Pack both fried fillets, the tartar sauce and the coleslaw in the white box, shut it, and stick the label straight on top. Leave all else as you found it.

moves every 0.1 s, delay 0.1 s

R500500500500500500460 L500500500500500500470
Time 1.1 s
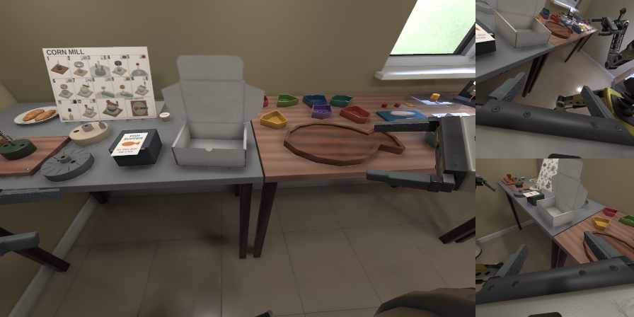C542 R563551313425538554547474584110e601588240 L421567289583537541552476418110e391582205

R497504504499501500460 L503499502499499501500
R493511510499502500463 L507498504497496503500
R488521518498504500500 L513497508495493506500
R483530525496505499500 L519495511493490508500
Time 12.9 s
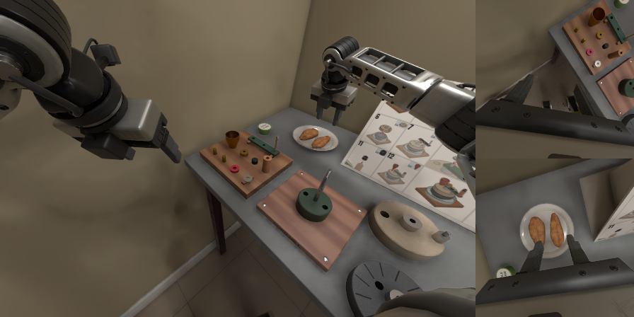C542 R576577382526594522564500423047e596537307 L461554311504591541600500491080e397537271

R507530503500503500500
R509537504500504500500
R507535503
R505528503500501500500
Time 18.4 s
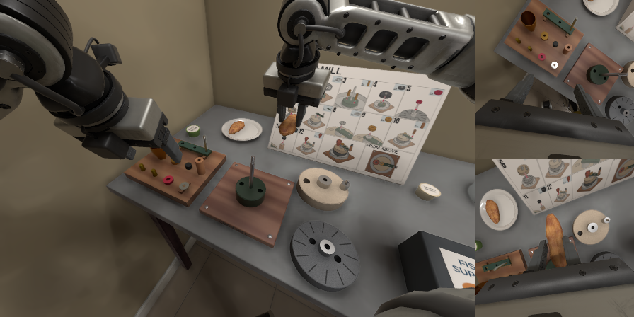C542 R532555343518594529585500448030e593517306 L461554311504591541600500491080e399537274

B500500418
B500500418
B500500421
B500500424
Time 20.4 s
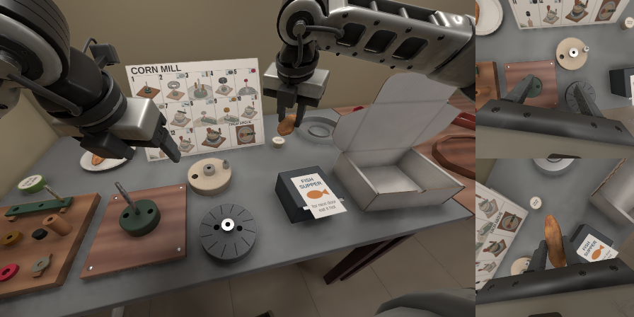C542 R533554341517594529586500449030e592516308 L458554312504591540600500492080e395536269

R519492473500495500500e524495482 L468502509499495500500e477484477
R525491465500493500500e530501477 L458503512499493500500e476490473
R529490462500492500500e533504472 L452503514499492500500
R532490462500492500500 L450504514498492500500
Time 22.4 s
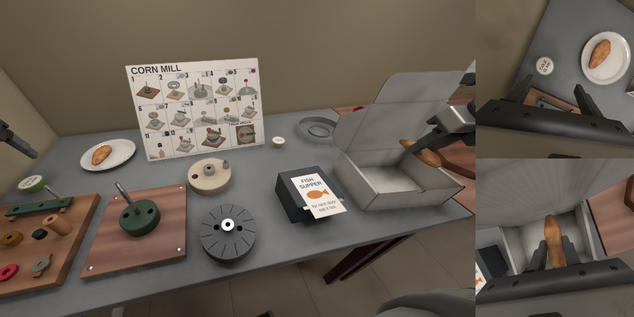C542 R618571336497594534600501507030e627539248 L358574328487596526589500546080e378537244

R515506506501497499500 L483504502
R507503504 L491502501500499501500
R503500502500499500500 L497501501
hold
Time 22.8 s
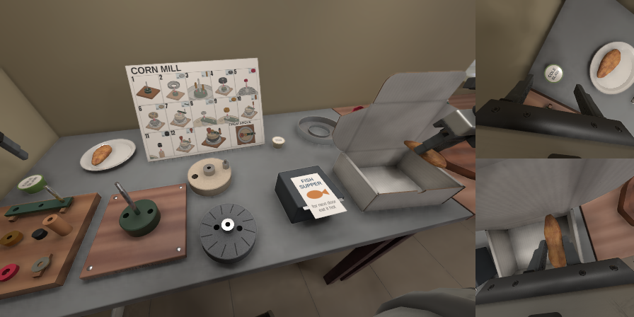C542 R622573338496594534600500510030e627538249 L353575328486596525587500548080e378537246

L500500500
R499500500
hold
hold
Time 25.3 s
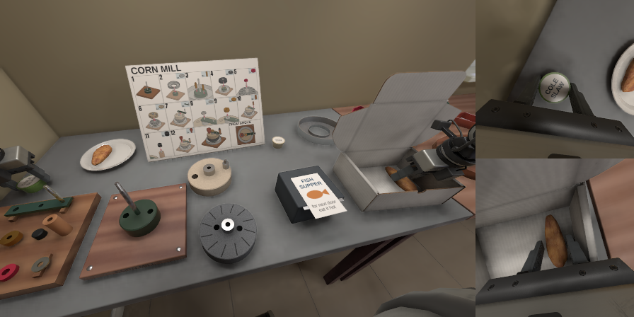C542 R623595337496594534599500510044e627539246 L351595332485596526587500548055e381544249

R500458500e500501500 L503464500
R497450499e500500502 L511462499
R492449499e500499506 L524464497500501500500
R480458496500502500500 L537470496500502500500
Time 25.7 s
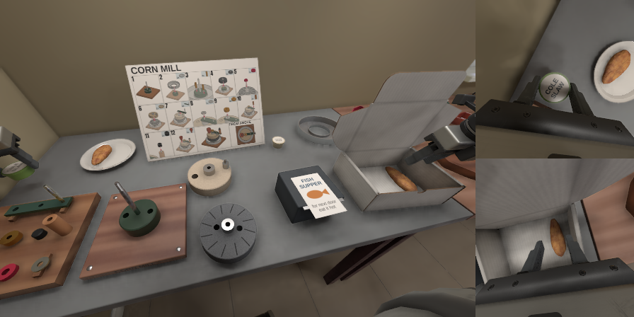C542 R622576337496594534599500510044e627540247 L357581331485596526588500548055e379539247

R464473493500504500500 L546475495500503500500
R452484490499505500500 L550479494500503499500
R448489489499506500500 L551479495500503499500
R447491489500506500500e500498511 L551479495499503500500
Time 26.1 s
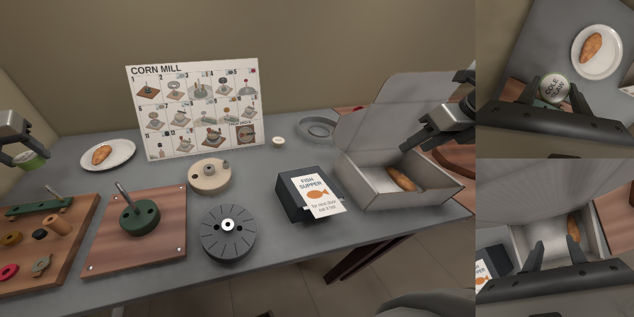C542 R603567333499594534600500503044e627538250 L377571329487595527590500544055e378537245

R447492489500505501500e499497517 L552480495499504500500
R448491489500505501500e498493523 L553480495500504499500
R448491489500506500500e497489529 L552480494500503499500
R447491489500506500500 L552482493500503499500
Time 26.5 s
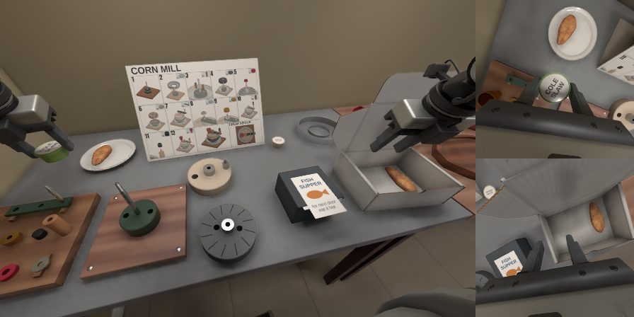C542 R581563328502594535600499495044e626535259 L399562326488596527592500540055e380535249

R447491489499506501500 L552483492500503500500
R448491492499506501500 L552486490500503500500e509488517
R448491499500506501500 L553488488499504499500
R449492509500506501500 L553490487499504499500e511478515
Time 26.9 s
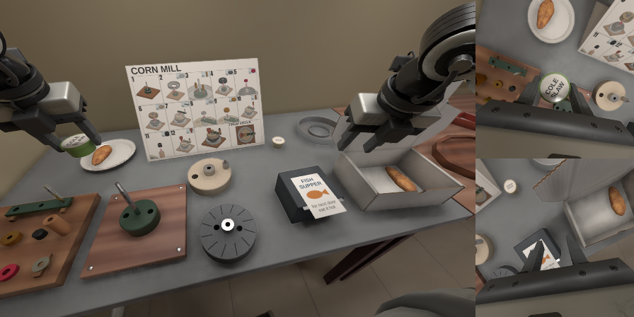C542 R558560325505594534599500486044e619527279 L422557322489595528594500535055e384531256

R452493520500506501500e464477552 L553492486500503500500e512473514
R460494524500505500500 L552492485500503500500e515475516
R469495522500504500500 L552494483500503499500e518476517
R479498517500503501500 L547495485500503499500e520476516
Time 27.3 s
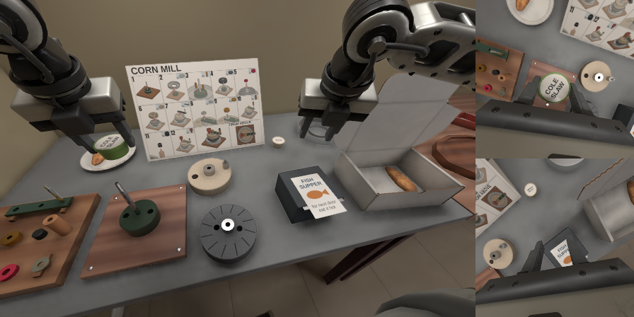C542 R541557334508594533598499478044e605518298 L444553316491595528595500531055e391520263

R489499511 L538496488
R495499505 L526497492499502500500
R498499502500500500500 L515498495
L507499498
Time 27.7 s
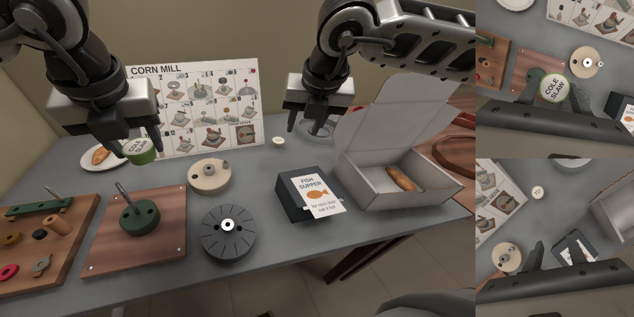C542 R537557337508594533597500477044e602518300 L456552312491596528596501529055e397515268

hold
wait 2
L500500500 B500500502
B500500508
B500500517
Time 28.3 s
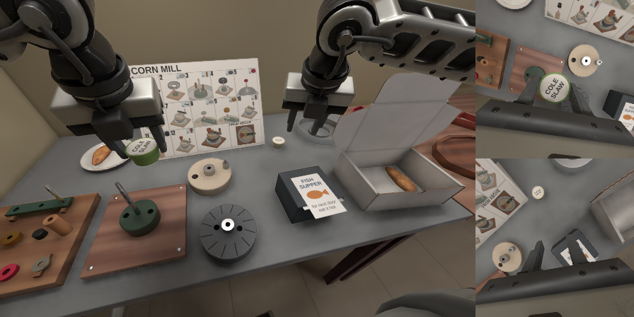C542 R537557337508594533597500477044e601518301 L457552312491596528596500528055e397515268

B500500526
R499500500 L499500500 B500500534
B500500543
R499500500 B500500550
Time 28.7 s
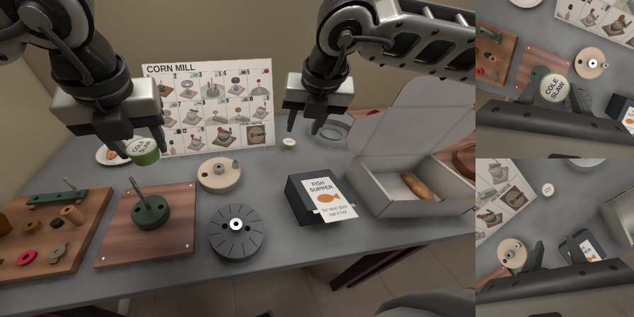C542 R537557337508594533597500477044e600518302 L457552312491596528596501528055e396515266

B500500557
B500500563
B500500569
R499500500 L499500499 B500500574
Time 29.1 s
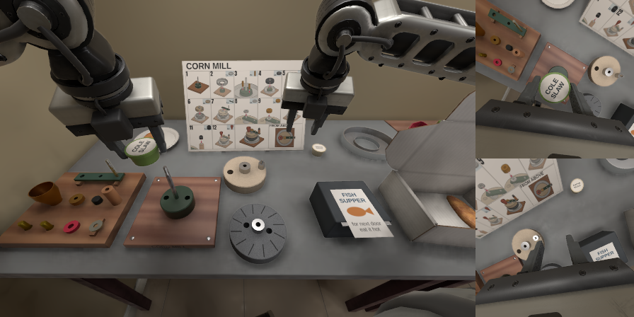C542 R537557337508594533597500477044e602517301 L457552312491596528596500528055e397515268

B500500578
B500500580
B500500582
B500500583
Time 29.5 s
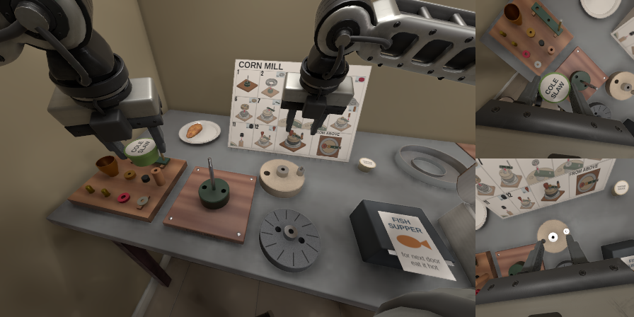C542 R537557337508594533597500477044e599517304 L457552311491596528596500528055e395515265

B500500583
B500500581
B500500579
B500500576
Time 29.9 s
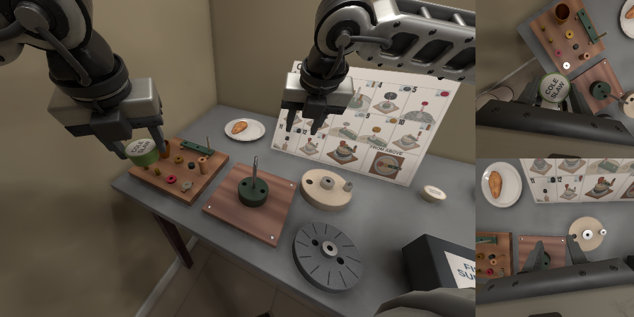C542 R537557337508594533597500477044e601517301 L457552311491596528596500528055e397515268

B500500572
B500500567
B500500562
B500500556
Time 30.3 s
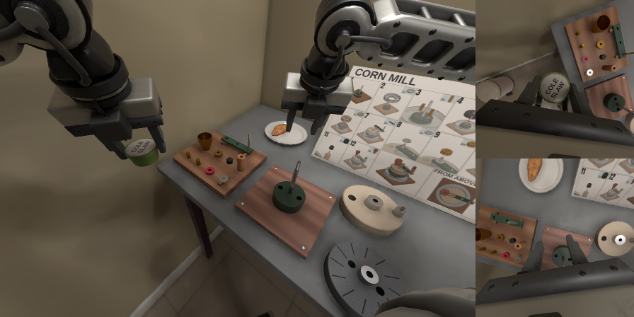C542 R537557337508594533597500477044e600517303 L457552311491596528596500528055e396515266

R501500500 B500500548
L501499500 B500500540
B500500532
B500500524
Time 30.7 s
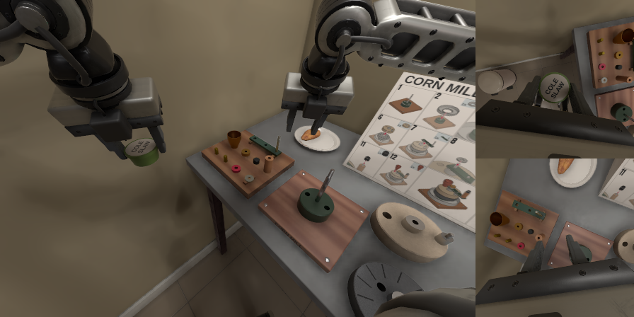C542 R537557337508594533597500477044e601517302 L457552311491596528596500528055e396515267

L500500501 B500500515
R501500499 L501500501
hold
R501500500
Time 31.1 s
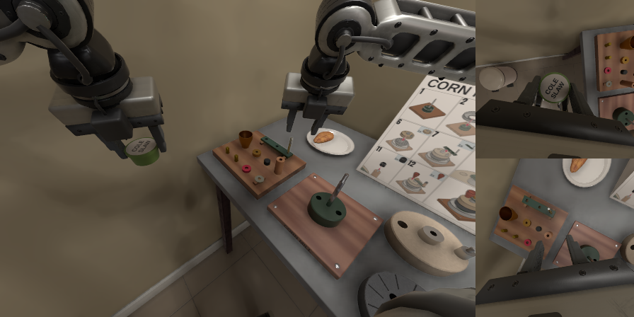C542 R537557337508594533597500477044e602518300 L457552312491596528596500528055e397515269

hold
hold
R507503508500503500521
R515506517500506500500
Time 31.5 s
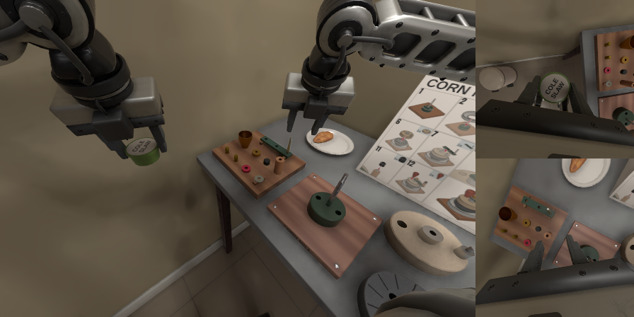C542 R538557338508594533597500475064e602518300 L457552312491596528596500528055e397515269

R524510527500510500500
R530512534500513500500
R534514539500514500500
R535515540500514500500
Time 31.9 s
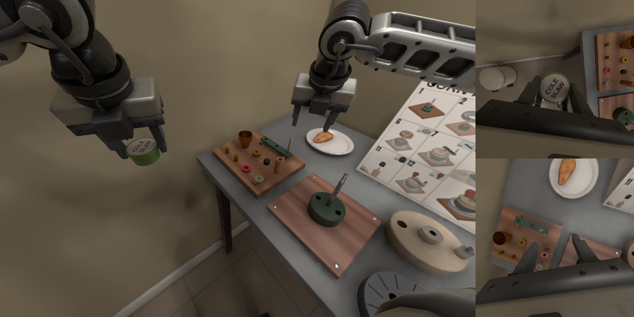C542 R550562352514594531591500459065e604521299 L457552312491596528596500528055e397515268

R535515541500515500500
R535514541501515499500
R535514541501515499500e492502508
R534514540501515500500e489500510
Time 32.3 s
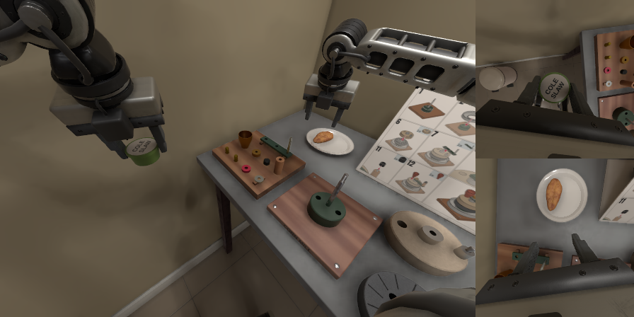C542 R567569371521594526578500437065e602524301 L457552312491596528596500528055e397515268

R534514540501514500500
R533513539501514500500
R528511533500512500500
R520509525500509500500
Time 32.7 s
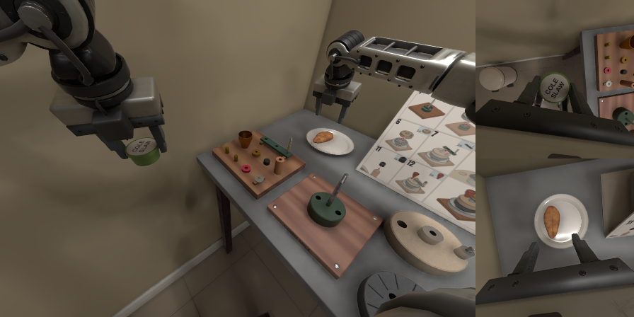C542 R581575386526594521565500424065e595525307 L457552312491596528596500528055e397515268

R511505516501505499500
R505502509501503499500
R502501504
hold
